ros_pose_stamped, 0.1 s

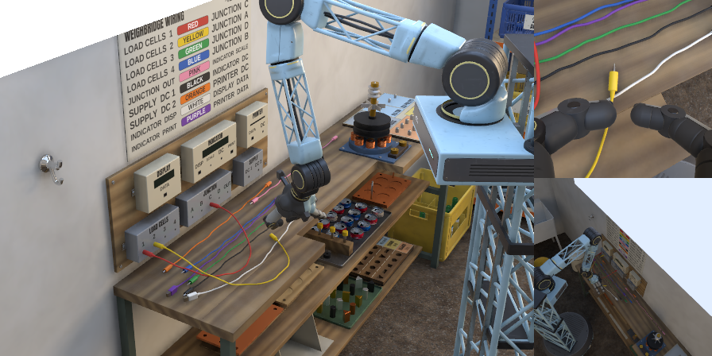R 503 -242 880, 24 -51 -82, -85 -52 7, 12, tips 0 -18 158, 30 122 159, 0 17 160, -30 122 159. Base. Camera 537 1766 2041, 1 -89 -45, -100 -1 1
pose: {position: {x: 0.5034, y: -0.2424, z: 0.8795}, orientation: {x: 0.839, y: -0.456, z: 0.240, w: 0.174}}
gripper: {position: 0.0123}
thumb: {thumb_x: 0.0000, thumb_y: -0.0184, thumb_z: 0.1581}
index: {index_x: 0.0303, index_y: 0.1224, index_z: 0.1591}
middle: {middle_x: 0.0000, middle_y: 0.0172, middle_z: 0.1598}
ring: {ring_x: -0.0303, ring_y: 0.1225, ring_z: 0.1590}
base: {forward: 0.0000, left: 0.0000, turn_left: 0.000}

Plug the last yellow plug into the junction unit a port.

pose: {position: {x: 0.5073, y: -0.2534, z: 0.8483}, orientation: {x: 0.839, y: -0.462, z: 0.226, w: 0.179}}
gripper: {position: 0.0124}
thumb: {thumb_x: 0.0000, thumb_y: -0.0182, thumb_z: 0.1581}
index: {index_x: 0.0303, index_y: 0.1256, index_z: 0.1559}
middle: {middle_x: 0.0000, middle_y: 0.0177, middle_z: 0.1598}
ring: {ring_x: -0.0303, ring_y: 0.1254, ring_z: 0.1562}
base: {forward: 0.0001, left: 0.0000, turn_left: -0.001}
